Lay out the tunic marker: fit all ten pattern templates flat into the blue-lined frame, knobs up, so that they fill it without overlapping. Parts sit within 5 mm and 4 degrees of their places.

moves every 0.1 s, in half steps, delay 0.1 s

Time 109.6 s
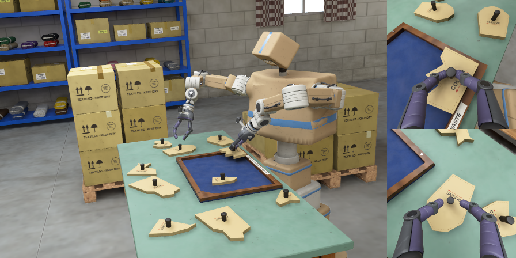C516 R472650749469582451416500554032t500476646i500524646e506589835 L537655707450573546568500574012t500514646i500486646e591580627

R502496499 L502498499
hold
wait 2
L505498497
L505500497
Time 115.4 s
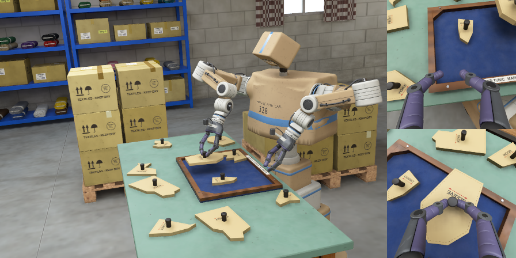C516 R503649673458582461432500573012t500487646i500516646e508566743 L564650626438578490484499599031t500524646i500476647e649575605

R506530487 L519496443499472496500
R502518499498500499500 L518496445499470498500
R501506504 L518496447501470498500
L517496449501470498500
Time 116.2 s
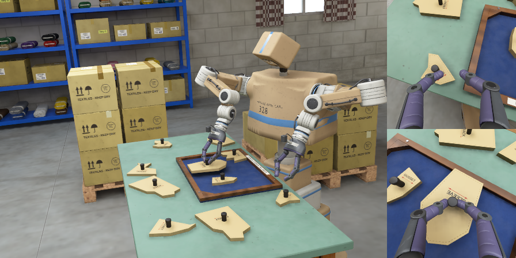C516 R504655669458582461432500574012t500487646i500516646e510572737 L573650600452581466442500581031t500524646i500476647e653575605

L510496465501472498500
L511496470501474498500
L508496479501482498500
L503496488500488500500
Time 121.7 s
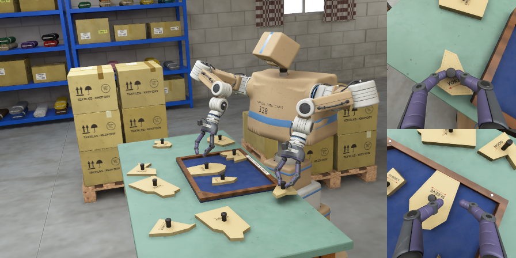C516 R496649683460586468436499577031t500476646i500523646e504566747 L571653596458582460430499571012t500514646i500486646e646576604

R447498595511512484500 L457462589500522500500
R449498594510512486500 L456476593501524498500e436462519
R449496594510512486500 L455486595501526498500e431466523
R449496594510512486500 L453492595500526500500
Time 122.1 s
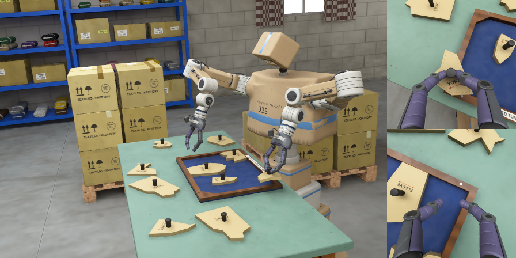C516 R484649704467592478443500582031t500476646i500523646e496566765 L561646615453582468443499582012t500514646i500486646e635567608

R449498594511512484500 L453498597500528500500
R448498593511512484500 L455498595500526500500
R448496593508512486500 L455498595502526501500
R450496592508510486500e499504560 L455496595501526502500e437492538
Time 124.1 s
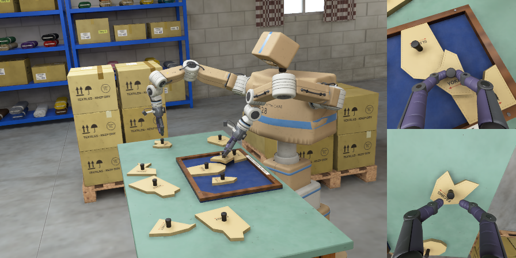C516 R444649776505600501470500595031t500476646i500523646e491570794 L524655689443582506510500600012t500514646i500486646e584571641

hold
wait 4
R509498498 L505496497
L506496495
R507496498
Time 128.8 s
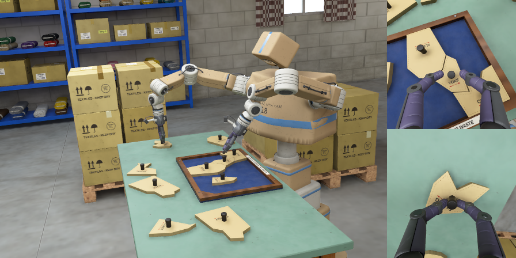C516 R445661775505600501471500596013t500486646i500516646e490575796 L525649688443582506511500599031t500524646i500477647e586567641

Rt500509497i500489496 L503498497500498500500
R506488500 L500498487499494502500
R508478500i500489496 L491498472499488502500
R510464495500506500500i500488496 L483498451501480504500
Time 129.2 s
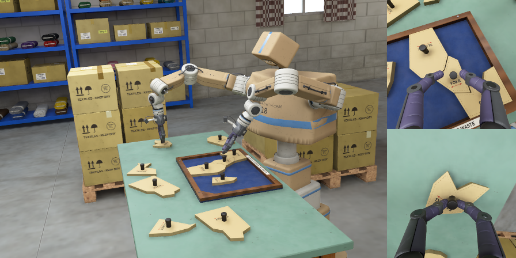C516 R446660775505600502471500596011t500487646i500515646e490575797 L524650686442582504507500600031t500524646i500477647e586567640

R512452487500512500500i500488495 L476498432500470506500
R518448474500522500500 L471498421500464506500
R525450466500530500500 L469498416498464508500
R528462460501534498500e507478483 L467498415498464508500
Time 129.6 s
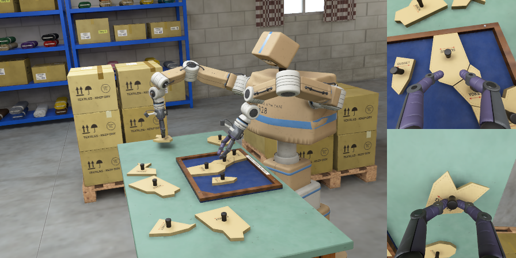C516 R448651772505600501482500598011t500487646i500515646e491571797 L518650671440580492485499599031t500524646i500477647e587568638

R529474458501538498500e505482483 L465498415498462508500
R529486458500538500500e502490486 L467498415498462508500
R527492458500538500500e502492486 L468498418496462507500
R527496458500538500500e501496484 L469498422496464507500
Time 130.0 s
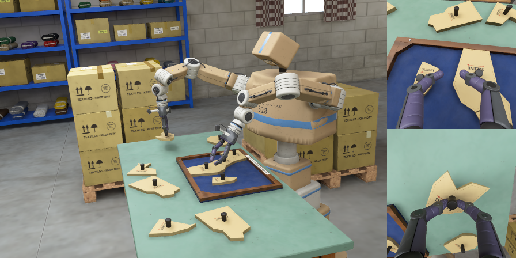C516 R453646763505600499510500600011t500487646i500515646e492567795 L510650652441576474459499591031t500524646i500477647e586571637

R528496456498536499500e498500485 L472496431496470507500
R529496457498536499500e499498483 L482496449496478505500
R529496458500538500500e499496481 L489496467497486503500
R529496458500538500500e498500479 L496498484498492501500
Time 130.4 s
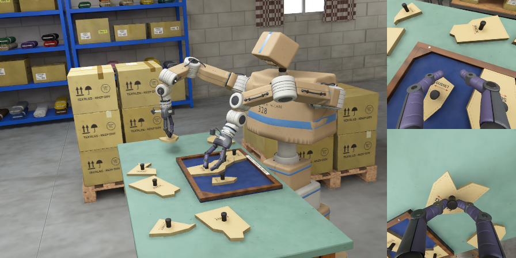C516 R459646752505600498540500592011t500487646i500515646e493565792 L504650638445573460440500580031t500524646i500477647e583574640

R529496458500538500500e497504480
R527498458500538500500e499502477
R527496458498538499500e501494475
R527496458498538499500e502494473
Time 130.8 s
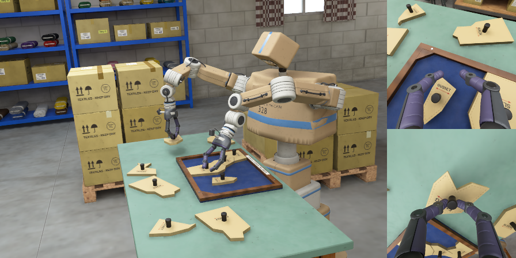C516 R464646744504600497561500579011t500487646i500515646e492565790 L503650637446573458439500579031t500524646i500477647e583575641

R528496460500536500500
R529496458500536500500
R527496458498538499500
R527496458498538499500e503496468
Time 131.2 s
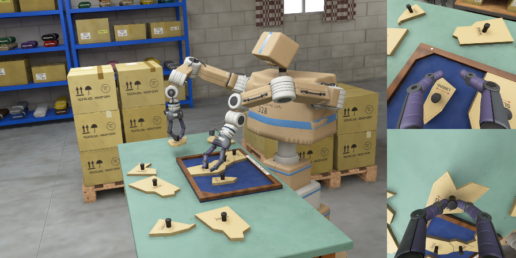C516 R470646733503600495583500556011t500487646i500515646e493565784 L504650637446573458439500580031t500524646i500477647e583574641

R527496458500538500500e506492464
R529496458500538500500e503498461
R527496458500536500500
R526496460500536500500
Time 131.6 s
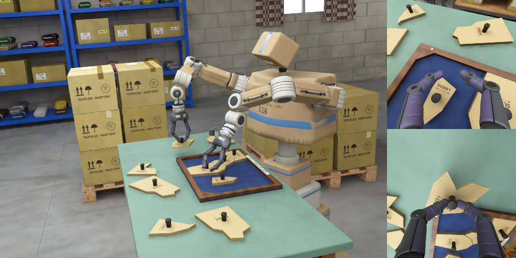C516 R475646724501600495595500531011t500487646i500515646e494564778 L504650637446573458439500580031t500524646i500477647e583574641

R529496458498538499500e507498461
R530496457498538499500e512494460
R527496458500538500500
R527496458500538500500
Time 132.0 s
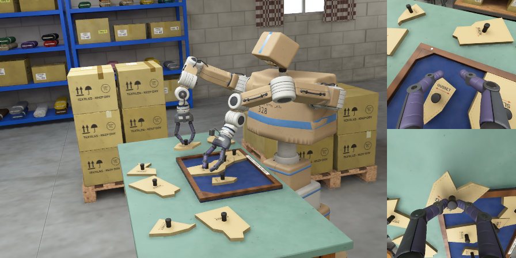C516 R480646716500600494600500507011t500487646i500515646e495563772 L504650637446573458439500580031t500524646i500477647e583575641

R526496460500536500500
R528498460498536499500e515496456
R527496458498538499500e519492456
R529496457500538500500
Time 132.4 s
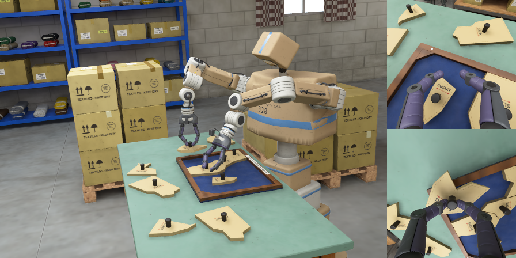C516 R485646707499600494598500479011t500487646i500515646e497563764 L503650637446573458439500580031t500524646i500477647e583574641

R529498458500536500500
R526496462500534500500
R522496467500532500500e522500461
R518496476498522499500e519496470
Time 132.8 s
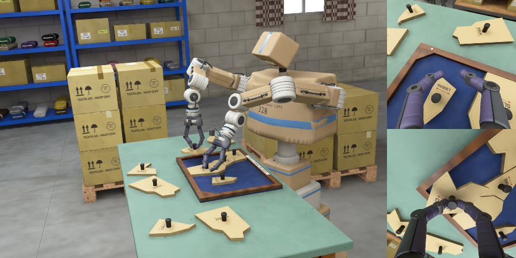C516 R490646698498600495588500453011t500487646i500515646e501563755 L504650637446573458439500580031t500524646i500477647e583574641

R511496484498514499500
R506496493500508500500
hold
R504498501
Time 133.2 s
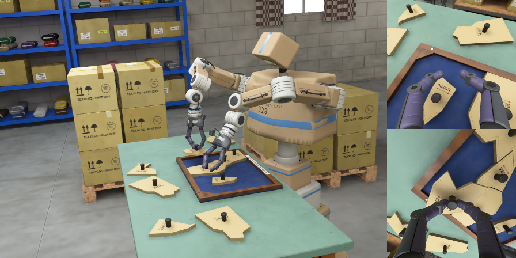C516 R492646695497600496583500445011t500487646i500515646e504563751 L504650637446573459439500580031t500524646i500477647e583574641

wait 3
R501496502
R499496502
hold
hold
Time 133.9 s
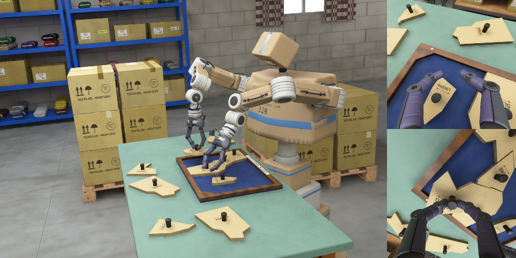C516 R491646695497600496584500445011t500487646i500515646e504563751 L504650637446573459439500580031t500524646i500477647e583574641

hold
B501502500
B504509499
B508518497
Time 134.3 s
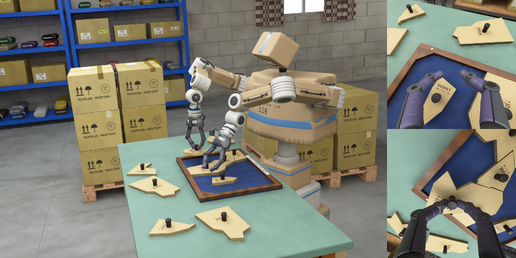C516 R491646695497600495584500445011t500487646i500515646e504563749 L504650637446573458439500580031t500524646i500477647e583574639

B512528496
B516537495
B520544494
B523550493
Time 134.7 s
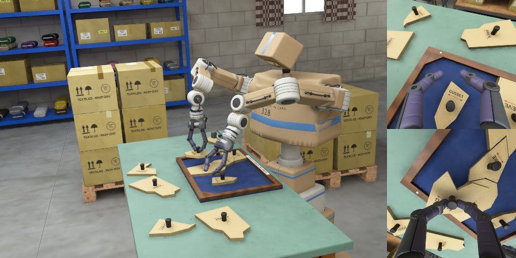C516 R494646684497600495583500444011t500487646i500515646e507563739 L506650626445573459440500580031t500524646i500477647e585575629

B525555492
B526558492
B527560492
B527561492
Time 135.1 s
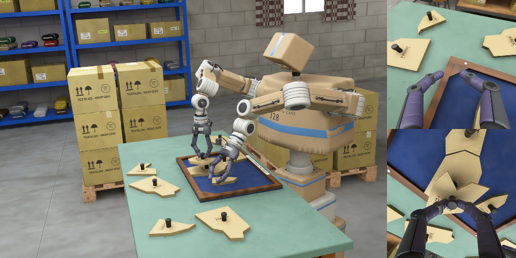C516 R498646662497600496582500442011t500487646i500515646e513563717 L509650603444573460442500582031t500524646i500477647e588575604

B527561492
B526558492
B525554493
B522548493
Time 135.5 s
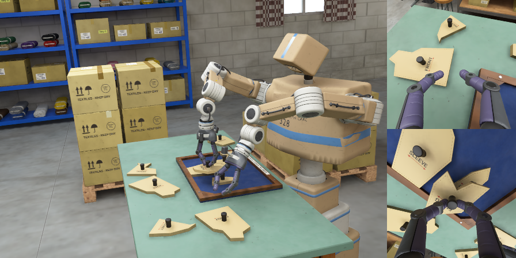C516 R503646637497600496580500440011t500487646i500515646e519563692 L512650578443573462444500583031t500524646i500477647e591574577

B518542494
B514533496
B511524497
B507514498
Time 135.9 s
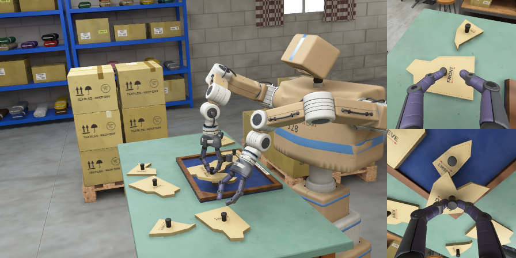C516 R506646619497600496579500439011t500487646i500515646e523563674 L514650560443573463446500584031t500524646i500477647e593574558

hold
hold
hold
hold
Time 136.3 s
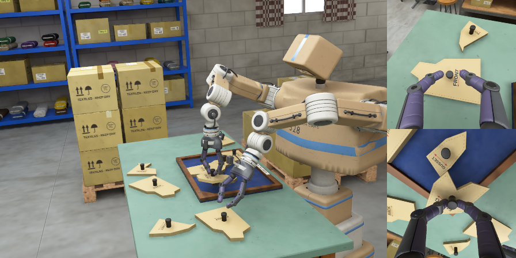C516 R506646616497600496579500439011t500487646i500515646e523563670 L514650557443573463446500584031t500524646i500477647e593574555

hold
R506506499
R510514500
R510526500500500498500
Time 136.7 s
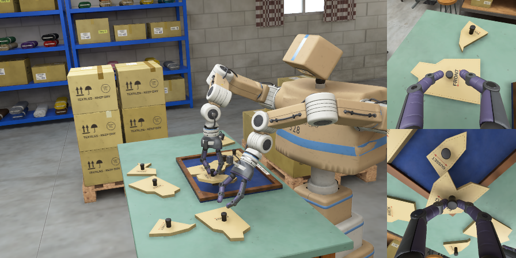C516 R507647615497600496579500439011t500487646i500515646e523564670 L514650557443573463446500584031t500524646i500477647e593575554

R510536502
R506530501
R504518501
hold
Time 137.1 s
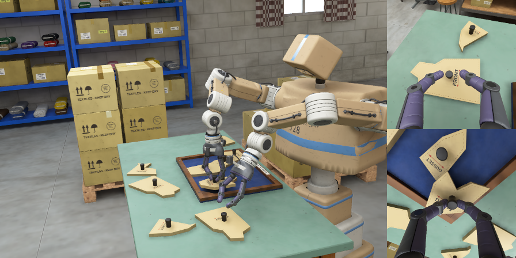C516 R508654616498600496579499439011t500487646i500515646e521567670 L514650557443573463446500584031t500524646i500477647e593575555

hold
hold
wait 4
R504498501
R504500501500502500500
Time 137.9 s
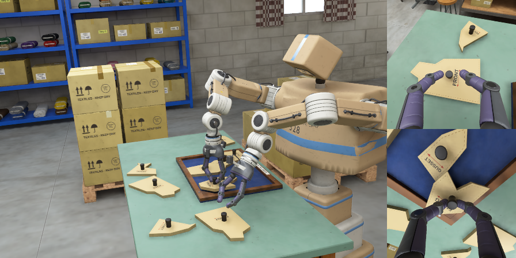C516 R508655615498600496579499439011t500487646i500515646e521568669 L514650557443573463446500584031t500524646i500477647e593574555

R504502501
R504504501
R504506501
R502506500
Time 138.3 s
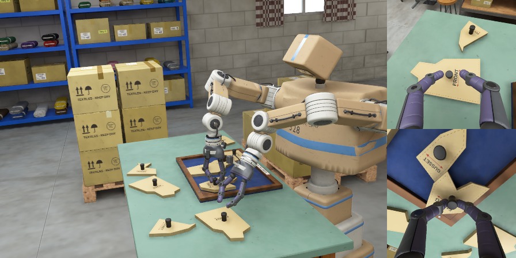C516 R508656615498600496578499438011t500487646i500515646e521569669 L514650557443573463446500584031t500524646i500477647e593574555

R502506500
R502508500
R502508498
R502506498
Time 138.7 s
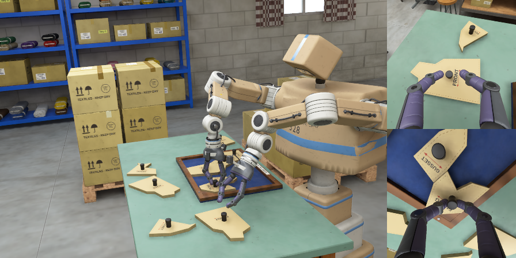C516 R508658615498600496578499438011t500487646i500515646e520570669 L514650557443573463446500584031t500524646i500477647e593574555

R502504498
R502500500
hold
hold
hold
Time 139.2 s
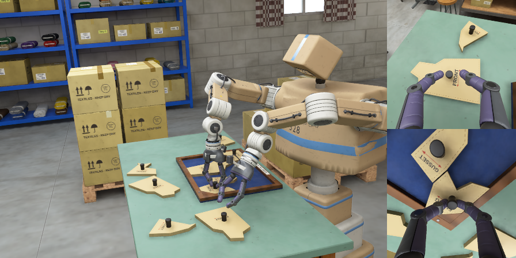C516 R508659615498600496578499438011t500487646i500515646e520571668 L514650557443573463446500584031t500524646i500477647e593574555

hold
Rt500504498i500494498 L514494491
Rt500501500i500499500 L529490478500498498500
Rt500498500i500502500 L549486461502496498500
R504496501t500496500i500504500 L563482452503494496500
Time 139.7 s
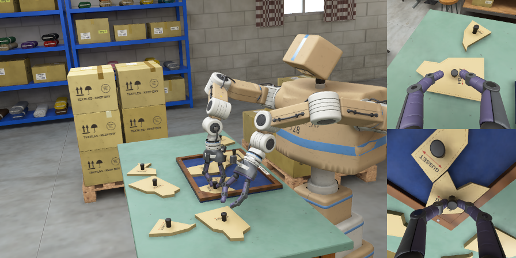C516 R508659615498600496578499438013t500486646i500516646e520571668 L518649554443574463445500584031t500524646i500477647e595573552

Rt500489500i500508500 L574478442503494496500
R502494500t500489500i500508500 L578478439503492496500
R502488500t500494500i500504500 L581478437503492496500
R502478500 L578480439501494494500
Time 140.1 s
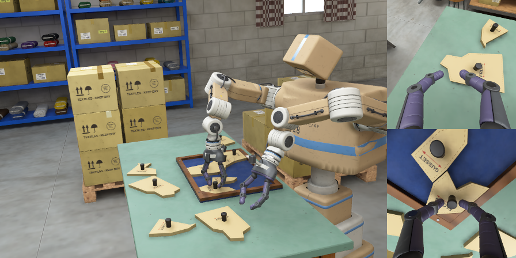C516 R508659615498600496578499438031t500476646i500523646e520571668 L534645541447575462441499581031t500524646i500477647e606568539

R504464503 L578480441501494494500
R504456503 L578478441503492495500
R503460505502494500500 L578478441503492495500e579488455
R503472505502488498500 L578480439503494496500e582492462
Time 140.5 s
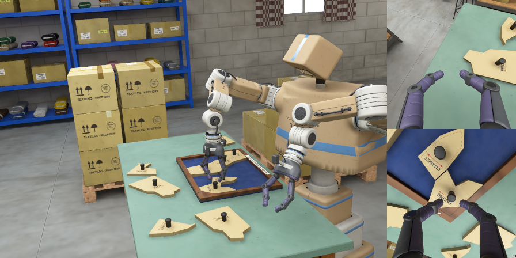C516 R508651615498600496579499438031t500476646i500524646e522567669 L550641528451578461438500578031t500524646i500477647e621565527

R505486507505478497500 L578480441503494496500
R506496511507470497500 L578478441503492496500
R505498513507466497500 L576478442503492496500
R505498513507464495500 L575478442503494495500
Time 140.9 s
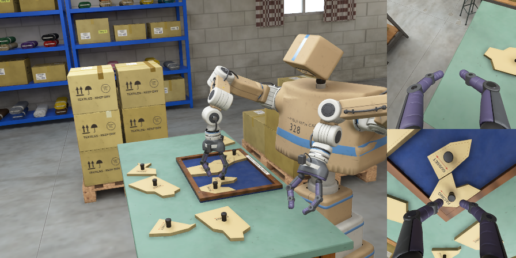C516 R509649616500600500589500454031t500476646i500524646e523565668 L567637514454580460434499575031t500524646i500477647e641565519

R507498514507462497500 L571480445503494495500
R507498514507462497500 L564482450501494496500
R507498514509462498500 L548484465500496498500
R507498516508462500500e518488481 L531488480500496498500
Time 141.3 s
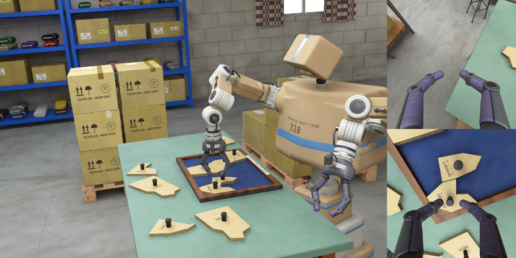C516 R510649619502600507599499484031t500476646i500524646e526563665 L583633502458582461431499572031t500524646i500477647e662570515

R507498514508464500500 L514494491
R509498514508464500500 L504496499
R507496514506464501500
R507498514508462502500
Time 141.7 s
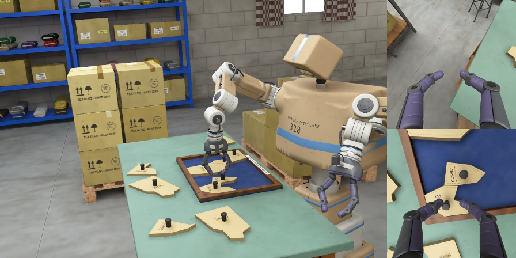C516 R512649621499599512600500508031t500476646i500524646e529561664 L585633500459582460430500572031t500524646i500477647e664570515

R509498514508462502500
R509498514508464502500
R509498516508464502500
R509498516507462504500e505498495
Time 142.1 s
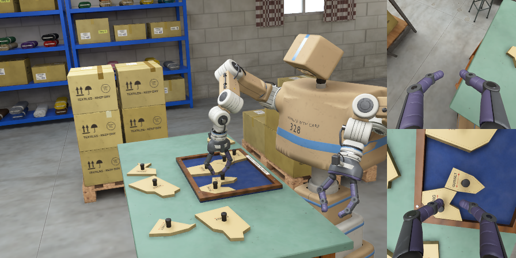C516 R513649624493598517592499539031t500476646i500524646e532557662 L585633500459582460430500572031t500524646i500477647e663570515

R507498514505462503500
R507498514505464503500
R509498514507464506500
R511498515507462506500
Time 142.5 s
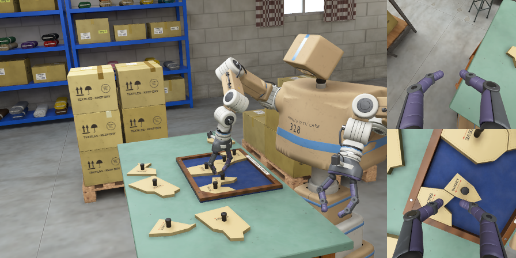C516 R514649626486597519580499560031t500476646i500524646e532556663 L585633500459582460430500572031t500524646i500477647e663570515

R509498516505462505500
R509498516505464505500
R509498516505464505500
R509498514503462507500
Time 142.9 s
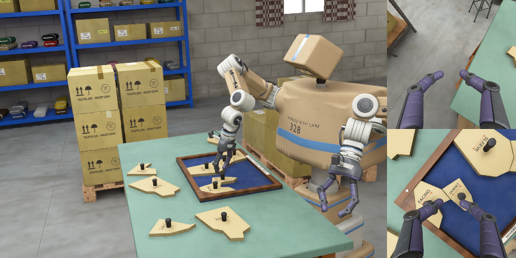C516 R516649629477596518560499580031t500476646i500524646e534553664 L585633500459582460430500572031t500524646i500477647e663570515

R509498516503464507500
R509498516503464507500
R509498516503462507500
R509498516503462507500
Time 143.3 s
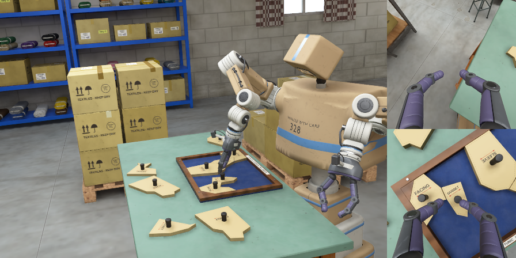C516 R518649632467594511532500595031t500476646i500524646e536549667 L585633500459582460430500572031t500524646i500477647e663570515

R508498518503462507500e508484512
R508498518501464506500
R508498518500464508500
R507498516500464508500
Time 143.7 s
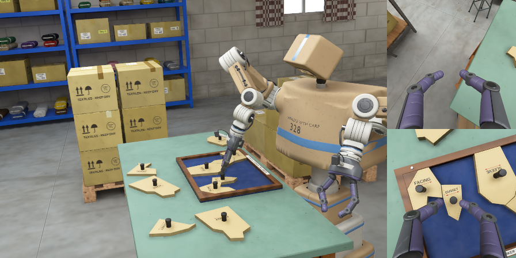C516 R519649635460592503508500600031t500476646i500524646e537546669 L585633500459582460430500572031t500524646i500477647e663570515

R507498516501466506500
R507498516499470506500
R505498513499476506500
R504498509499484504500
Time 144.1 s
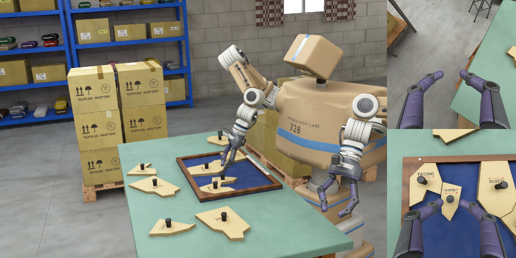C516 R520649637456589492482499598031t500476646i500524646e536544673 L585633500459582460430500572031t500524646i500477647e663570515

hold
hold
hold
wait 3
L501496504
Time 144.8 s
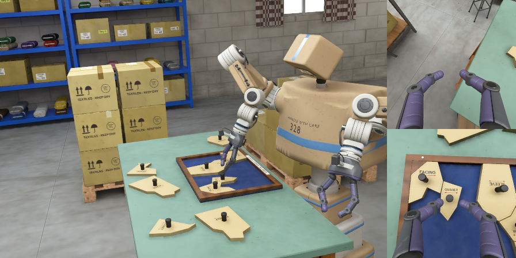C516 R520649638455589491479499598031t500476646i500524646e536544674 L585633500459582460430500572031t500524646i500477647e663570515

R497498504 L499496506
hold
hold
hold
R498498500 L501496504
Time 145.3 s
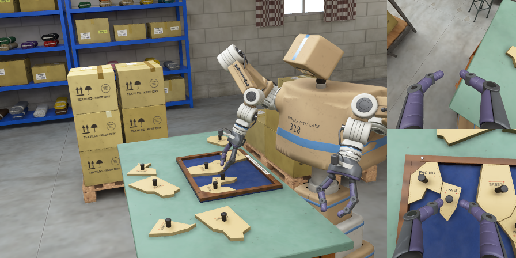C516 R520649638455589491479499598031t500476646i500524646e536544674 L584633500459582460430500572031t500524646i500477647e663570515

R495500497
R493508496
R493518496e481524492
R496532497e470538486
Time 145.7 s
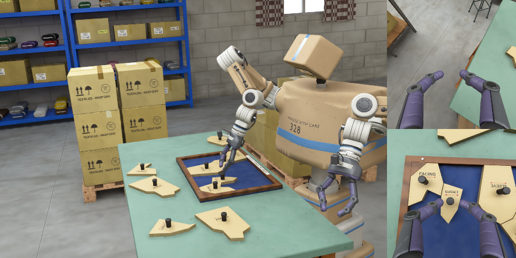C516 R519651637455589491479499598031t500476646i500524646e535545673 L584633501459582460430500572031t500524646i500477647e663570515

R500540500t500505500i500496500
R502534502
R502522502t500505500i500496500e481528492 L502496502
R502510502498498500500t500505500i500496500
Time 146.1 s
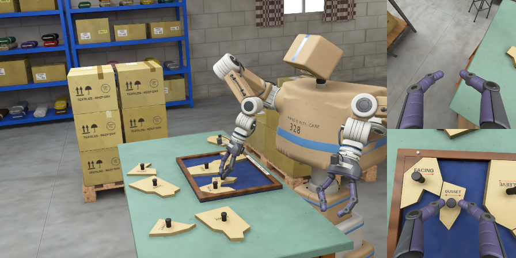C516 R518659636455589491479499598023t500481646i500520646e529554669 L584633501459582460430500572031t500524646i500477647e663570515

Rt500505500i500496500
Rt500505500i500496500
Rt500505500i500496500
Rt500501500i500500501
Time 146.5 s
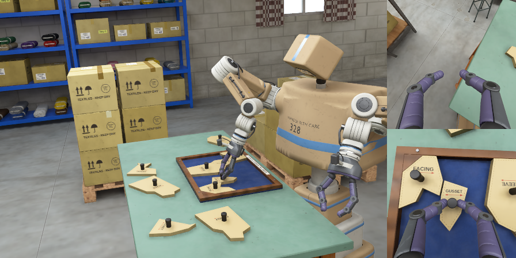C516 R518659636456589490478500598015t500486646i500517647e528555670 L584633501459582460430500572031t500524646i500477647e663570515

Rt500503498i500495498
Rt500506497i500490496
Rt500508496i500486494
Ri500488495
Rt500508497i500488496
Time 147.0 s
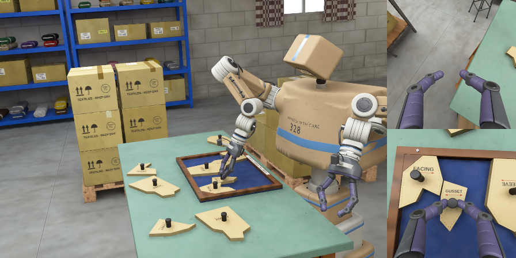C516 R518659636456589490478500598012t500487645i500516646e529555670 L584633501459582460430500572031t500524646i500477647e663570515

hold
R502498502
R504496501
hold
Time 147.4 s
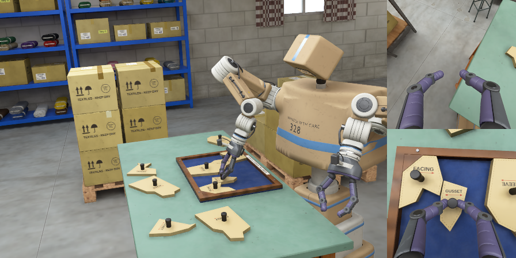C516 R518659636456589490478500598012t500487645i500516646e529555670 L584633501459582460430500572031t500524646i500477647e663570515

hold
R500500502
hold
R502500502
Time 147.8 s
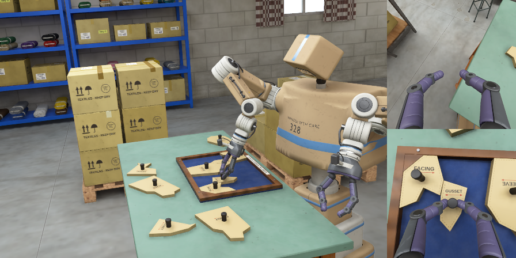C516 R518659636456589490478500598012t500487645i500515646e529555669 L584633501459582460430500572031t500524646i500477647e663570515

hold
hold
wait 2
Rt500504499i500494498 L489500512
Rt500501500i500499500 L475504523500502502500
